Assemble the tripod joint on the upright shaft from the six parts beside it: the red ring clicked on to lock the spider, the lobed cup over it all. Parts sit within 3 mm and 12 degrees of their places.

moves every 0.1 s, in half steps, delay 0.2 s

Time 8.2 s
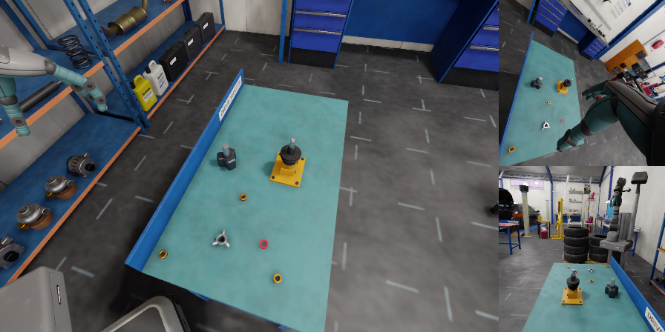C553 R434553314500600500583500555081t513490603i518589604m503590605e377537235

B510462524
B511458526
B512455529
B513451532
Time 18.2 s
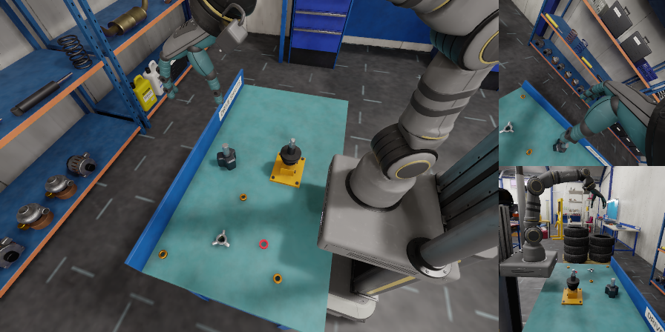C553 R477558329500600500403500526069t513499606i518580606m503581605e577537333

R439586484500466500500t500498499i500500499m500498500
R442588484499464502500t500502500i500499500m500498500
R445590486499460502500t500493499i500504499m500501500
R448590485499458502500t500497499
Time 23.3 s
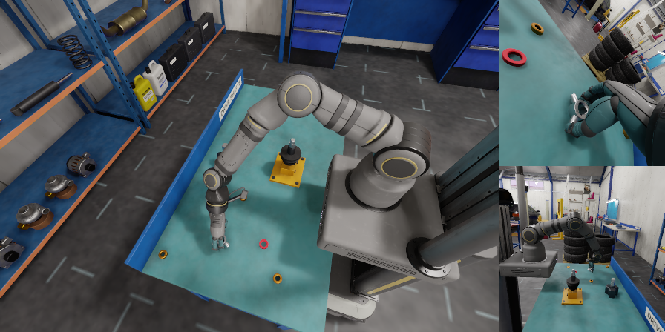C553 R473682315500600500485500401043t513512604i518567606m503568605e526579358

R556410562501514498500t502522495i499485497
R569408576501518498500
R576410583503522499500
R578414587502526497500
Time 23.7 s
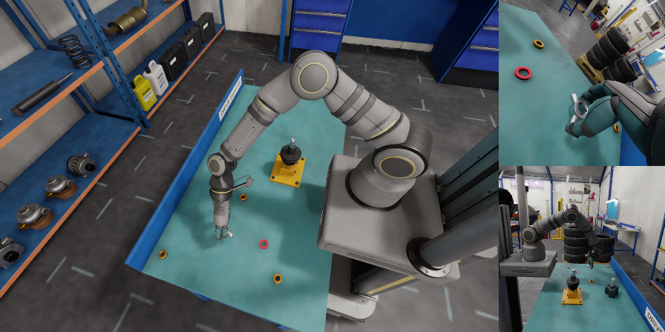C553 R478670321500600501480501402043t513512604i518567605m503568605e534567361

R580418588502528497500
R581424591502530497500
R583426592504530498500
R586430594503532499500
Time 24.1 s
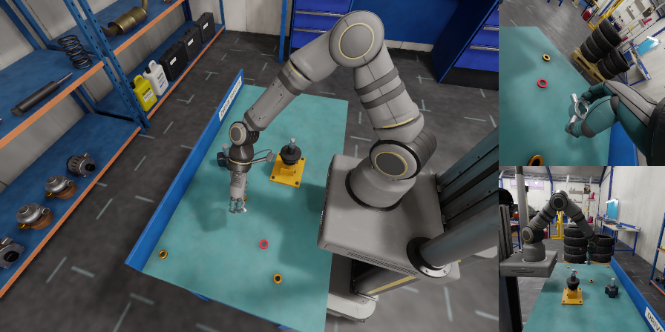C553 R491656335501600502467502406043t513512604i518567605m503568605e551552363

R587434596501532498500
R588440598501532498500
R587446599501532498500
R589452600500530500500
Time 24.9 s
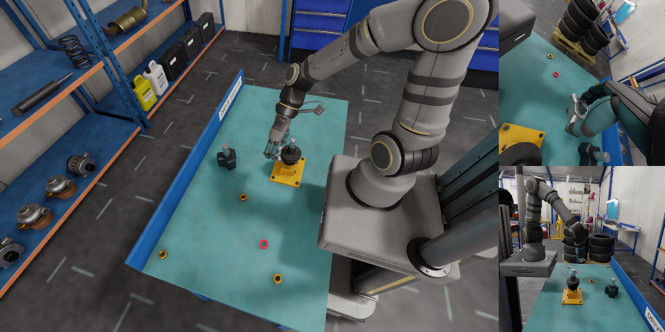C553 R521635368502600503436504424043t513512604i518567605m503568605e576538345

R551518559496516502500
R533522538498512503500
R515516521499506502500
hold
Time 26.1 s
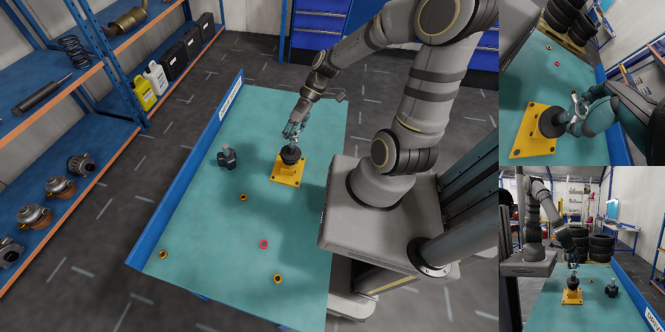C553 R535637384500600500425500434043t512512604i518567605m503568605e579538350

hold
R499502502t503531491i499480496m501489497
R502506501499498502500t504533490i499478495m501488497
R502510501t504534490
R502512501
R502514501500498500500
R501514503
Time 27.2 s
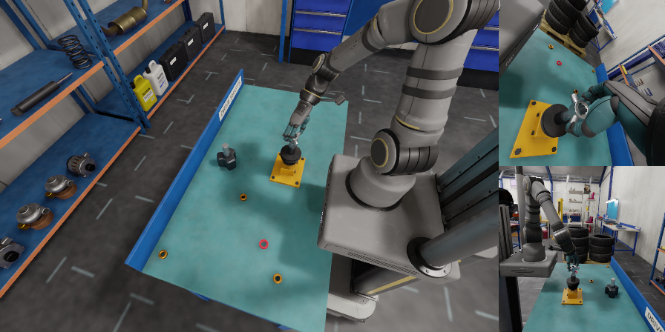C553 R535640384499600500426500433042t512513604i518567605m503568605e579539354

R500514500
R497514501
R497516501
R497516501
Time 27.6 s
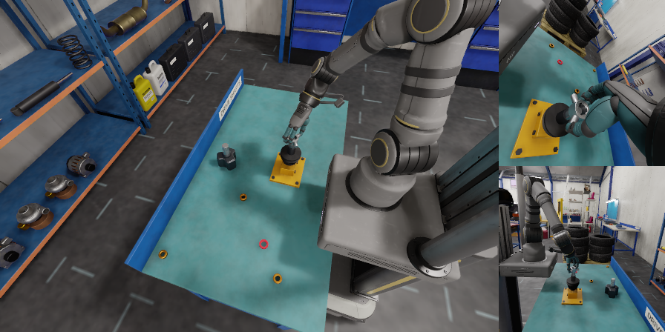C553 R536642384499600500426500433042t512513604i518567605m503568605e579540355

R500516500
R500516500
R500516500
R497516501
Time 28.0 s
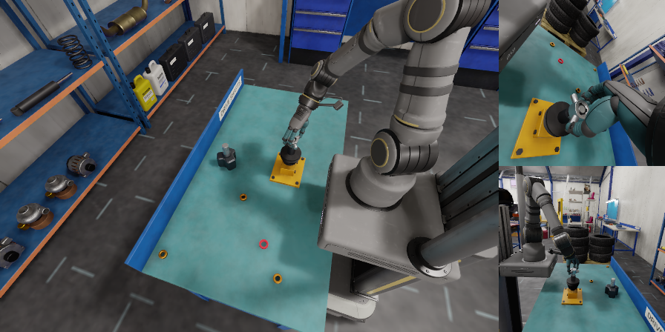C553 R535645384499600500426500433042t513513604i518567605m503568605e578541357

R497516501
R499516502
R500514500
hold
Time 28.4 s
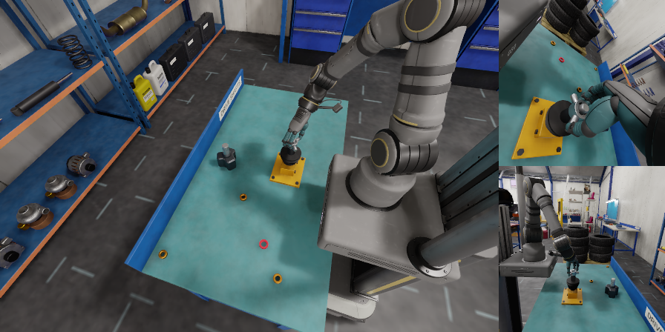C553 R535647384499600500426500433042t513513604i518567605m503568605e578541359

hold
Rt503532490i499479495
R499504502t501516497i499490499m501494499
R499502502t500499500i500500501m500500501
R499500502i500501500m500501500
Rt500499500i500501500m500502500
Rt500499500i500502500m500502500
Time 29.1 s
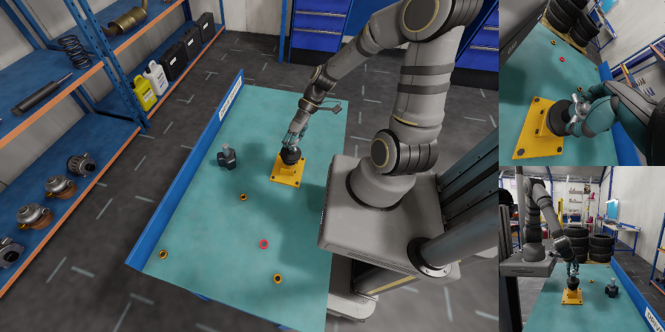C553 R535648384499600500426500433044t512512604i518568605m503568605e578542360

Rt500497500i500503500m500503500
R498498499t500490500i500508500m500507500
R498494499t500493500i500506500m500506500
R498480499t500496500i500502500m500502500
R501468498t500501500
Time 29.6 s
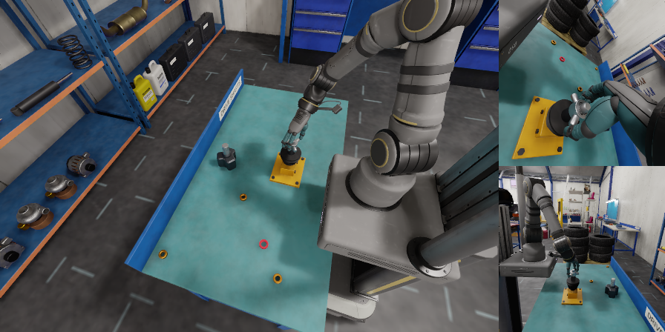C553 R535648384499600500426500433057t512505605i518575606m503574605e578542360

R513466487498496496500t500501500
R526474472496492495500
R533486450493484491500
R530496431492478490500
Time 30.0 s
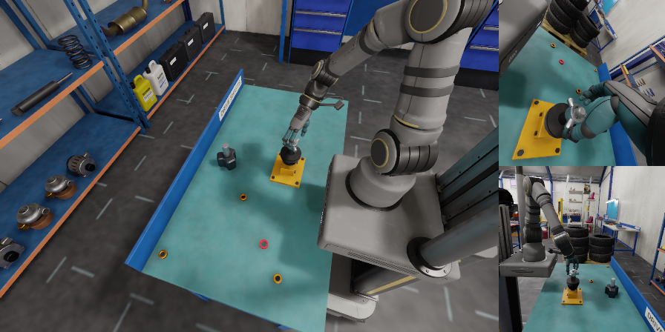C553 R537643383500600500427500432059t512504605i518575606m503575605e578540356

R515506413492472490500
R498514403492468490500
R479526396492464490500
R464536392491460492500
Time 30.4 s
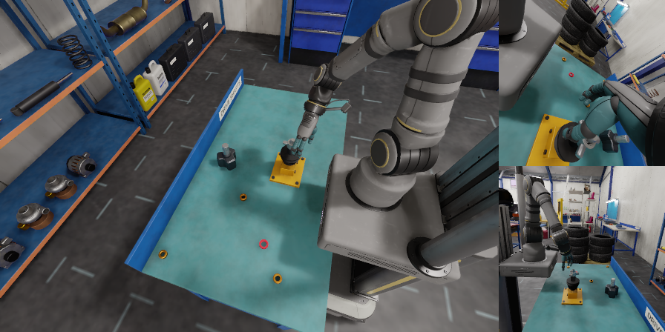C553 R541643371505600496436501423059t512504604i518575606m503575605e579538350

R451544391493458496500
R443550389496456500500
R436556389498456503500
R432562392499456506500
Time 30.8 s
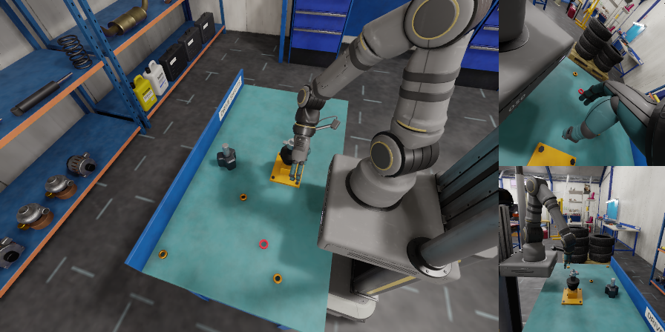C553 R535649352511599494456500410059t512504604i518575606m503575605e575539350

R430566395499458509500
R429568397501458510500
R430568399501460510500
R433566406502462513500
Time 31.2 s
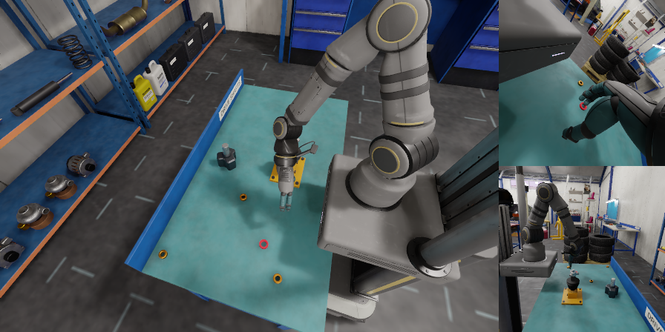C553 R524659334510599496480498402059t512504604i518575606m503575605e563545360

R437562415502464513500
R445558425502468513500
R453550439501474510500
R465542453500480507500
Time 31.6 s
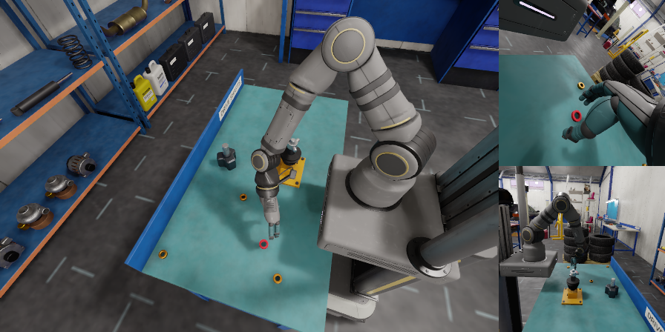C553 R513670318504600499503499400059t512504604i518575606m503575605e546556363

R477526472501488505500
R489512487501494503500
R497502498
hold
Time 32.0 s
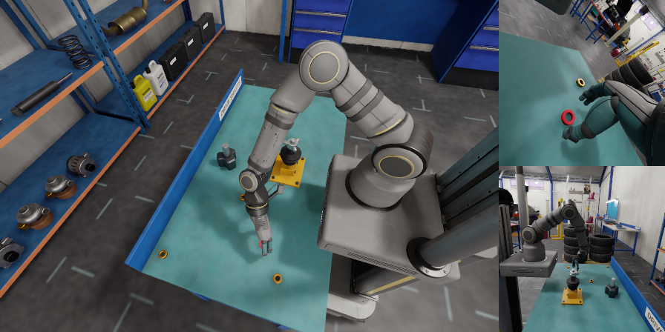C553 R507677311500600500514500401059t512504604i518575606m503575605e536565360

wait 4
R501498503
hold
hold
hold
R502514501t500503500i500499500m500497500
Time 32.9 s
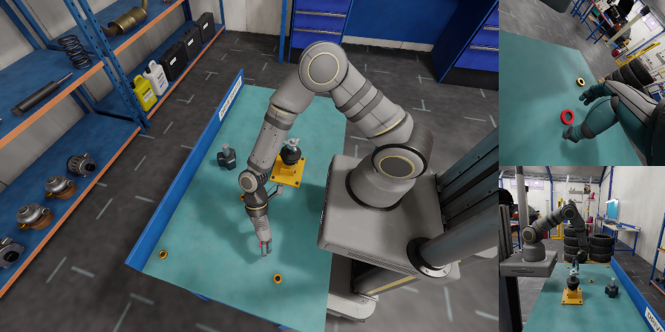C553 R507677311500600500514500401059t512504604i518575606m503575605e535565360

R500528500t500508500i500493500m500492500
R500538500t500512500i500489500m500488500
R499536502t500511500i500489500m500488500
R501526503t500510500i500489500
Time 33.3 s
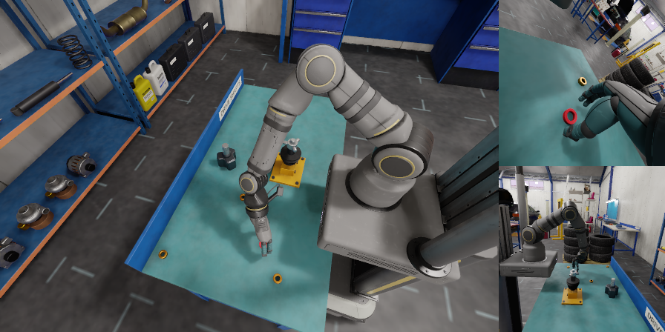C553 R507680311500600500515500401049t512509605i518571606m503570606e534566360

Rt500503500i500494500m500494500
Rt500503500i500495500
Rt501500500m500499500
Rt501505499i500495499m501498499
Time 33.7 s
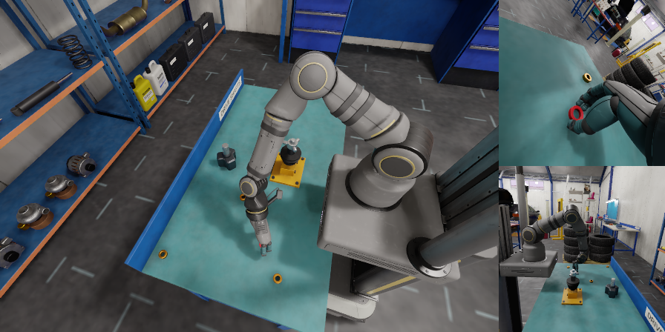C553 R507684311500600500515500401029t512518605i518559606m503559606e532570361

R500500500t501510498i500492498m501496499
hold
Rm500497499
Rt500509498m500497499
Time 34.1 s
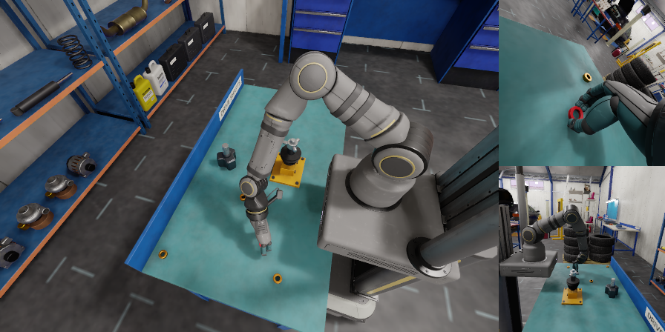C553 R507684311500600500515500401024t513520604i518556605m504557605e532571361

hold
R499490502t501511498i499493498m500496499
R499472502i499492498
R503452511t501512497
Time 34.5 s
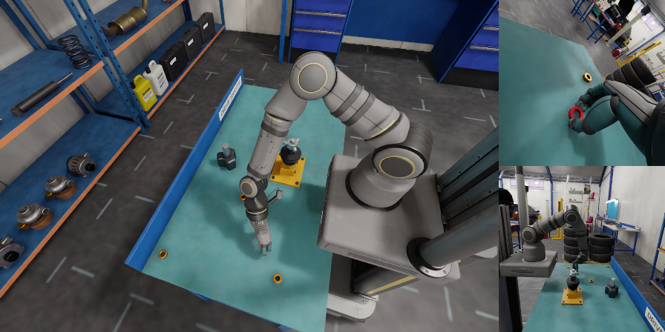C553 R507684311500600500515500401024t513520604i518556605m504557605e532571361

R511434528500502500500i500493498m500496499
R519422549500506500500t501507498i500495499m500497500
R526412569502508501500
R530408586503510499500t501509498i499494499e593418493
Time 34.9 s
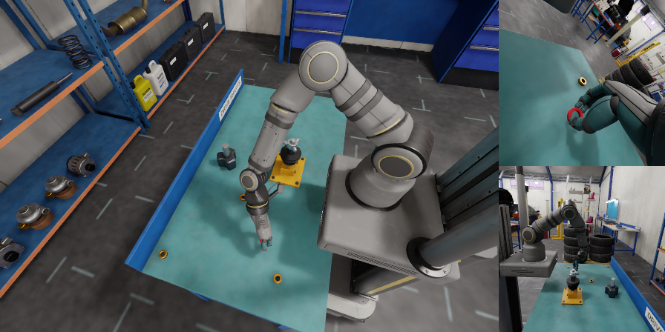C553 R507676313500600500514500401018t513523604i518553605m504554605e536565361

R536406596503512499500t501511497i499493498
R537408602501516498500t502512497m500497499
R539412605501516498500
R540416608501516498500t502514496i500492497m500495498
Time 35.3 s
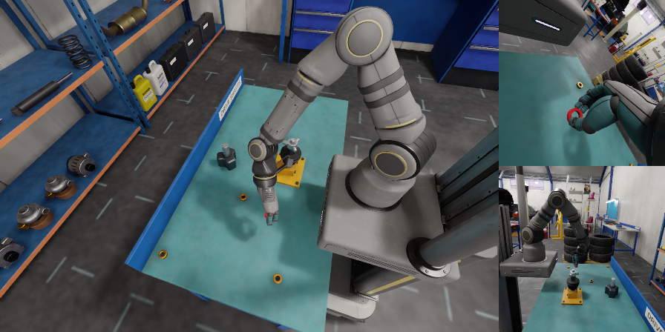C553 R513661327499600501508502400018t512523604i518552605m504554605e551552361

R542420612501516498500
R542424616501518498500
R543430619501518498500
R543440622501518498500
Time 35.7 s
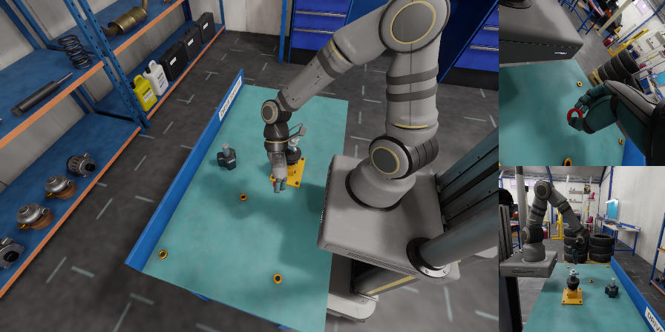C553 R520647345500600502498502400017t512523604i518552605m503553605e566542355

R544450620500516500500
R544466617498514499500
R540482608498512499500
R535500593498512499500
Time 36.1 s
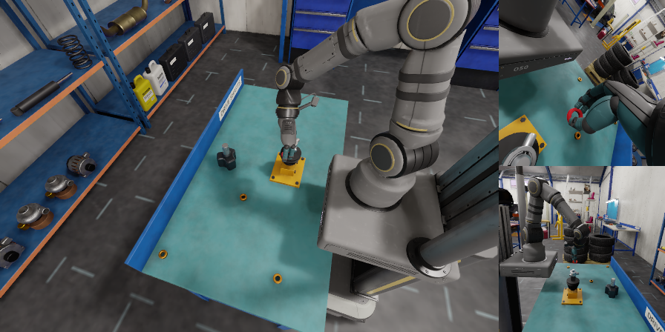C553 R527637365500600502487502401017t512523604i518552604m503553605e573540352

R529512576497510501500
R519516554t502510497i499495499m500498499
R510512530
Rt502510498
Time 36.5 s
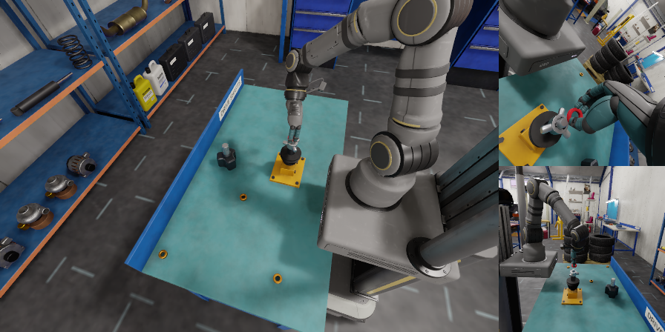C553 R533636381500600500481500402017t512523604i518552604m503553605e574542358

hold
hold
hold
hold
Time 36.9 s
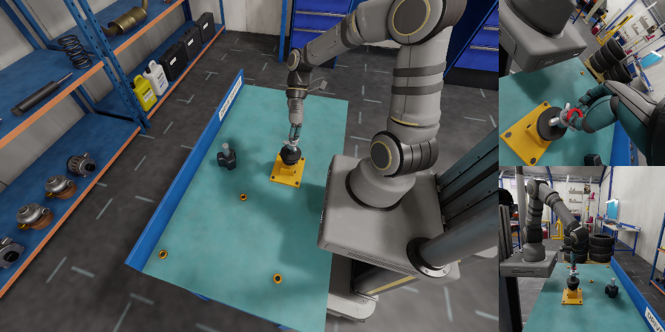C553 R534638383500600500480500402017t513523604i517552605m503553605e574543361

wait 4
R499500495512500496500
R498500492525500489500
R497500486536500487500
R497500486539500486500
R499506490527500490500
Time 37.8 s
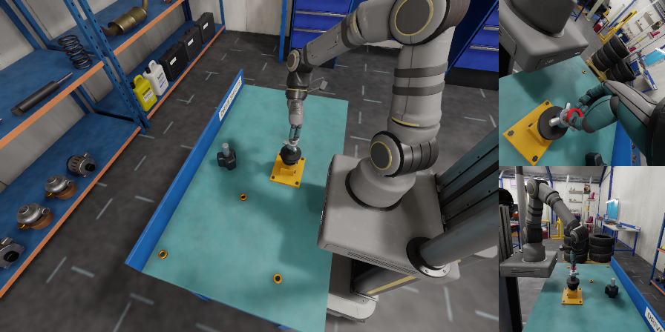C553 R534638383502600506480506402017t513523605i517552605m503553605e574542358

R499514495
R500520500504500498500
R499522502
R500520500
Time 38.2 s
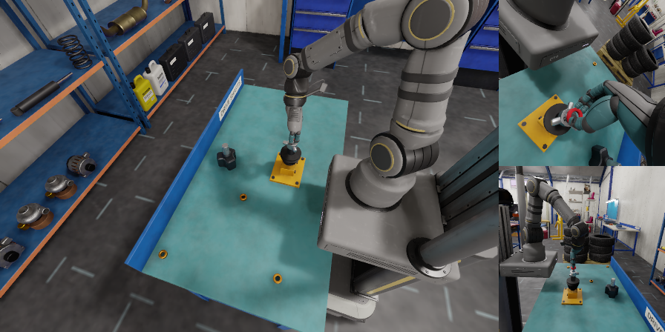C553 R534638381508597523481524405017t513523605i517552605m503553605e574539351

R500518500
R500514500
hold
R499504502
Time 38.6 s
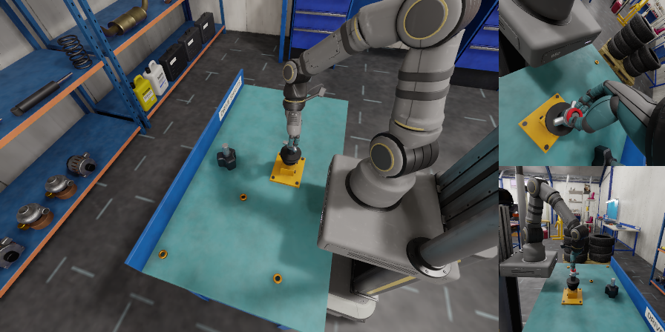C553 R534642381509597523481524405017t513523605i517552605m503553605e573540353

Rt501512497i500494498m500498500
Rt501513496i500493498
Rt501515496i500492498m500497500
hold
hold
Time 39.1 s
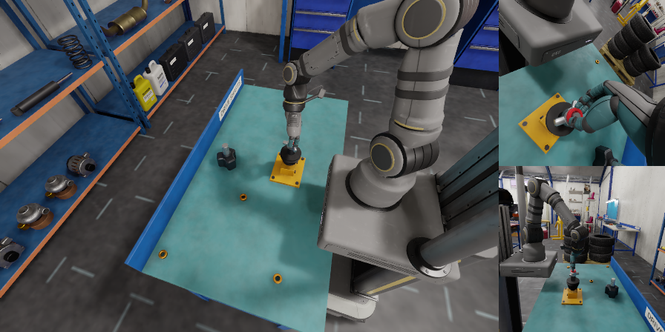C553 R534643381509597523481525405017t513523605i518552605m503553605e573540354

R499502502t501507498i499496499m500499499
R499500502t501500500i500501500m500501500
Rt500499500
Rt500498500i500502500m500502500
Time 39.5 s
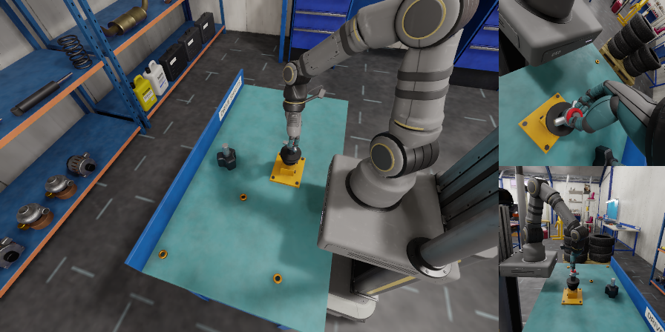C553 R534643381509597523481525405017t513523605i518552605m503553605e573540354

R499498502t500497500i500502500m500503500
R499496502497500501500t500497500i500503500m500503500
R499490506485500505500t500494500i500506500m500505500
R500486512472502511500t500497500i500506500m500504500
R501484514464502513500
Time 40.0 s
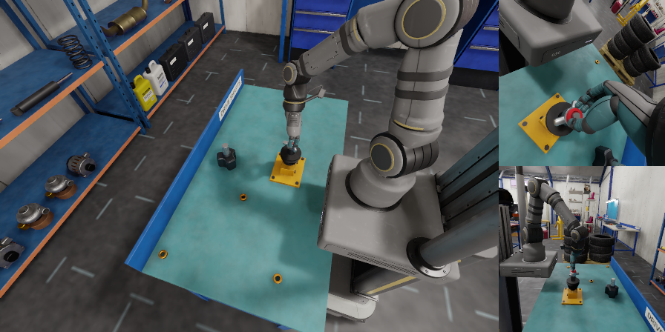C553 R534643381509597523481524405023t513520605i518555605m503556605e573540354

R501484514464500513500
R501488510475500511500t500501500
hold
hold
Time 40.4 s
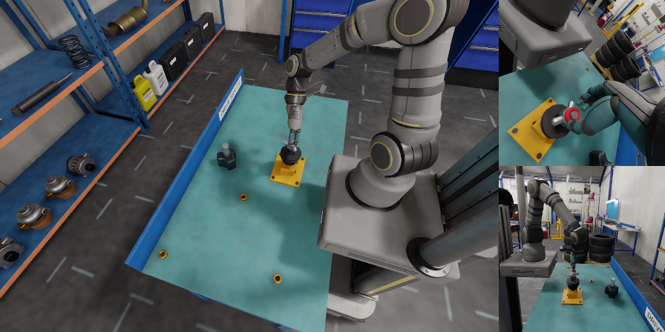C553 R534640383502600506480506402031t513517605i518560605m503560605e573542360

hold
R500502500t500503500i500497500m500498500
Rt500505500i500495500m500495500
R500504500t500505500i500495500
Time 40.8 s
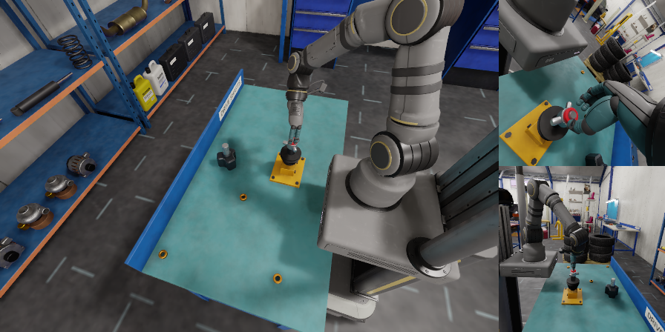C553 R534639383499600500480500402030t513518605i518560605m503560605e574543362

Rt500505500i500495500m500495500
R499504502t500504500i500495500m500495500
R499504502t500504500
R499508502t501509497i499494498m501497499
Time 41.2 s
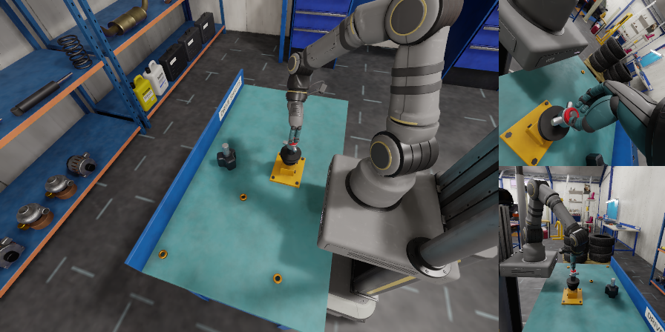C553 R534640383500600500479500402018t513524605i518554605m503554605e574543362

R498514499t500501500i500499500m500499500
R498516499t500509497i500494498m500497499
R500518500t502518493i500488496m500493498
R499522502t501515494i499490496m500495498
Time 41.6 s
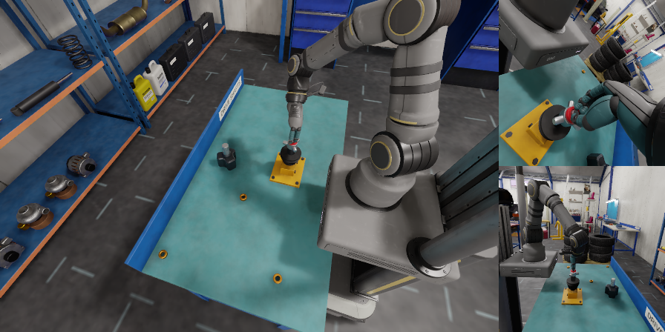C553 R534642383500600500480500402008t513529603i518549605m503551605e573544363

R499526502t501509497i499494498m500498499
R499528502t501510497i499494498m501497499
Rt501509497
Rt501507498i500495499m501498500
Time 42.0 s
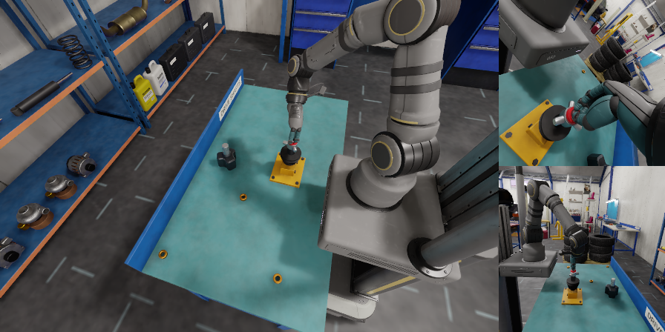C553 R534642383499600500479500402003t513533602i518547604m503549604e573544363

Rt501506499i499496499
Rt500504499i499497499m500499500
Rt500503499i499498499
R499528502t500502500i500499500
R499530502t501503499i500498499
Rt501509497i499494498m501497499
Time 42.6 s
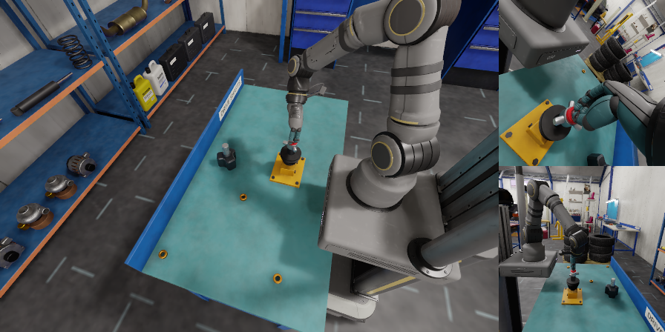C553 R534642383499600500479500402004t513532602i518547604m503549604e573544363

R499530502t502514495i499491497m501496499
Rt503520492i499487495m501494498
Rt503520491
hold
Rt502516493i499489495
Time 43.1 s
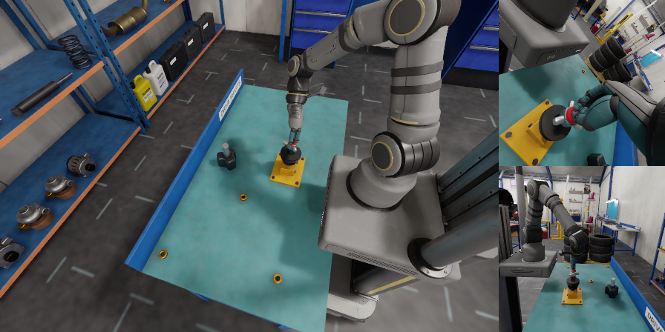C553 R534642383499600500479500402004t513532602i518547604m503549604e573544363

R499526502t501512496i499492497m500496499
R499508502t501509497i499494498m500497499
R499488502t501507498i499495499m500498500
R499486502t500506499i499496499
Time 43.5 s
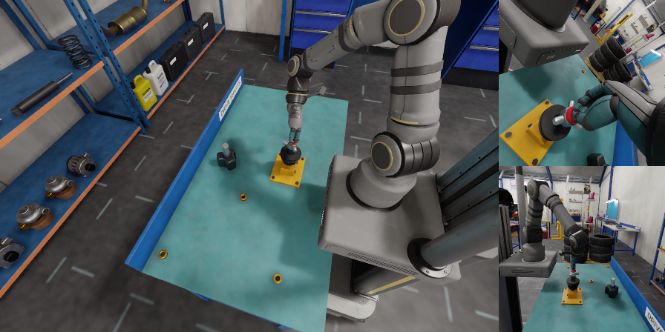C553 R534642383499600500479500402003t513533602i518547604m504549604e573544363

R500486500t500501500i499499500m500499500
Rt499491503i500506501m500503501
Ri500505502
hold
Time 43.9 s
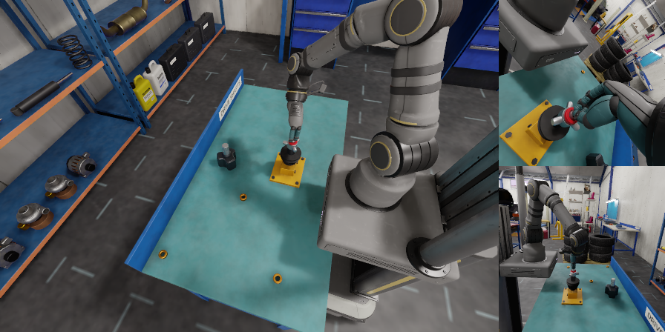C553 R534640383500600500479500402000t513535602i517546604m504548604e573544362

Rm500501501
hold
Rt500498500i500502499m500502500
Ri500502500
R501502503
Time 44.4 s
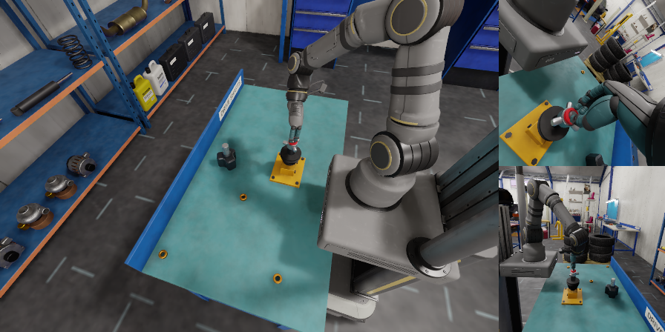C553 R534640383500600500480500402011t513528604i517551606m504551605e574543362

hold
R499506502
R499508502
R498512499
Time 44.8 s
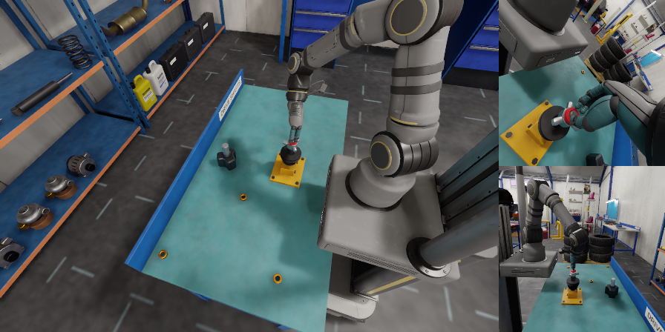C553 R534640383500600500480500402014t513526604i517553606m504553605e574543362

R500514500
R500514500
R499516502
R499520502
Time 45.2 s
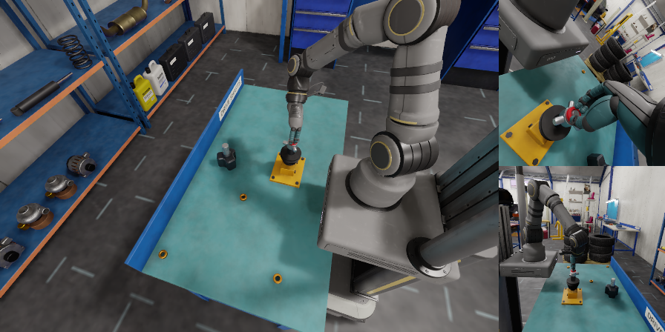C553 R534641383499600500480500402015t512526604i517553606m504553605e573544363

R499524502
R499528502m500500501
Ri501501500
R500526504501500498500
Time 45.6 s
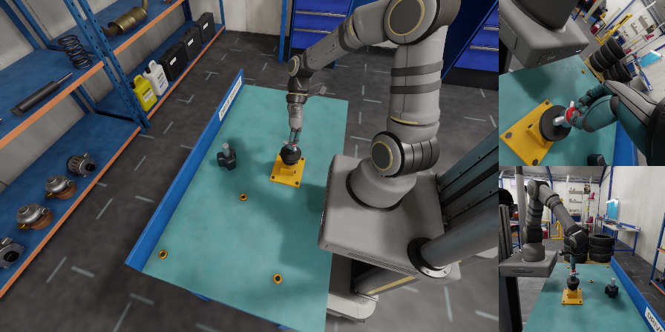C553 R534642383499600500480500402014t512525604i517552605m504552605e573544363

hold
Rt501504500
Rt501511497i500497499m500498500
Rt502517495i500492498m500496499
R500510504t501512496i500496499m500499500
R500490504t501499499i500505501m500507501
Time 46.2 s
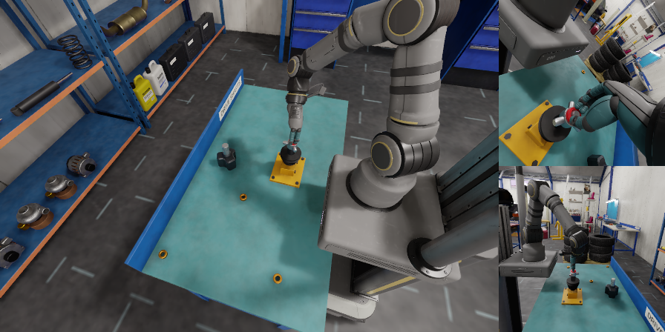C553 R534642382499600499480499402014t512526604i517552604m504552604e573544364

R500470504t500487500i500514501m500517501
R499448502t500483501i500516501m500517501
R490446494502496501500
R476458486503488499500
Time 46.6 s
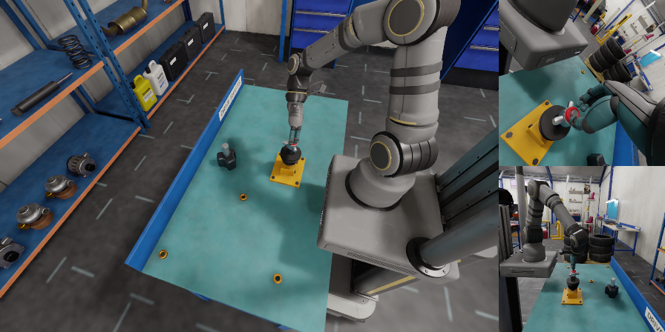C553 R534640383500600500479500402028t513521604i518560605m504561605e573544363

R456480476501478498500
R440500468501472498500
R427522458500464500500
R418542453502460501500
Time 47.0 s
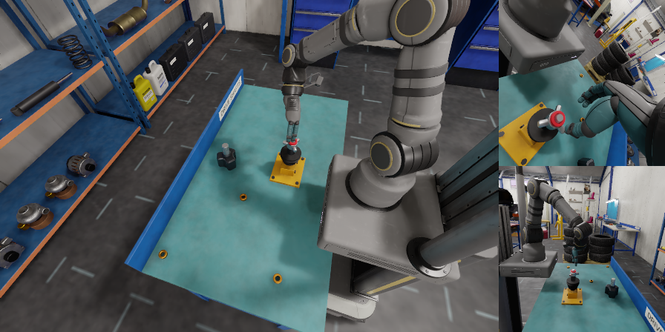C553 R530633381500600501487501401046t513510605i518569605m504569605e573542358

R415562447502456501500
R415576444500454500500
R416590442500452500500
R418598442500450500500
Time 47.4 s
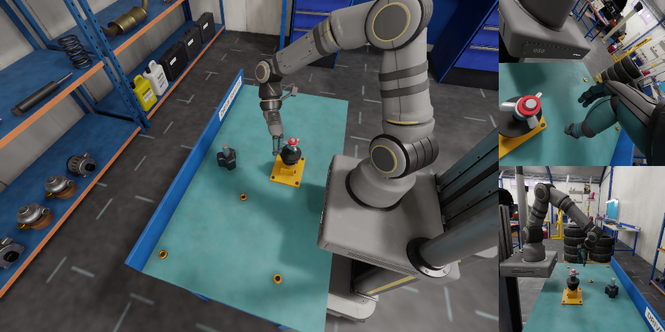C553 R516640373500600502511501401046t513510605i518569605m504569605e566546364

R422602444500452500500
R426604444499454502500
R432600450499458502500
R440596452499462502500
